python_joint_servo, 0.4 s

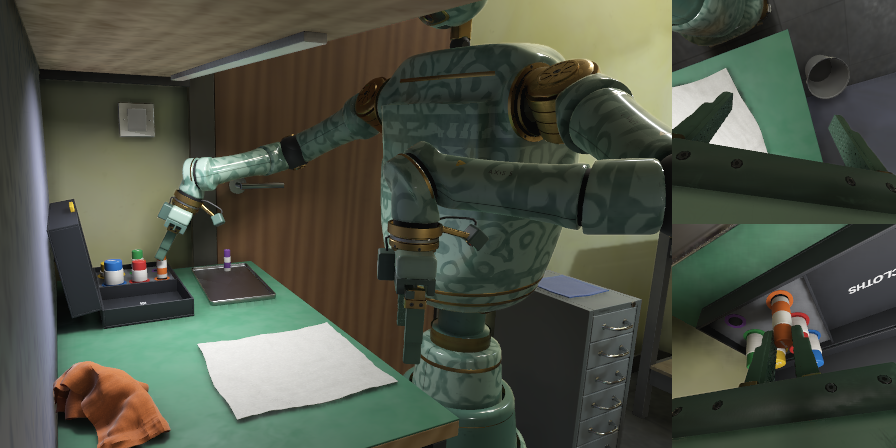R joints 34 64 -40 95 69 -74 65, 515 -466 88, 43 -13 -89, 31 95 1, 19. L joints 58 61 -69 130 104 -110 68, 347 250 128, 1 -1 -100, 55 84 0, 110. Torso joints 361. Base. Camera 764 761 404, -50 -85 -19, -86 50 3
right.servo_j([0.600, 1.121, -0.700, 1.654, 1.210, -1.298, 1.135])
right.gripper.move(0.019)
left.servo_j([1.007, 1.067, -1.208, 2.269, 1.807, -1.924, 1.180])
left.gripper.move(0.110)
torso.move(0.361)
base.move(0.000, 0.000, 0.000)

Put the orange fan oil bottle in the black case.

right.servo_j([0.588, 1.105, -0.705, 1.632, 1.184, -1.271, 1.123])
right.gripper.move(0.013)
